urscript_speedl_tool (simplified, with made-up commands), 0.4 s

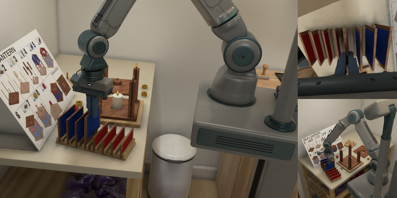R -136 507 902, 0 100 0, -95 0 30, 4. Base. Camera 619, 4 44 90, 100 -8 0

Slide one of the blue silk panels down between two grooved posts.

speedl(in_tool([-0.094, -0.005, -0.230, 0.00, 0.00, 0.77]), a=5)
rq_move(255)
set_base([0.000, 0.000, 0.000])
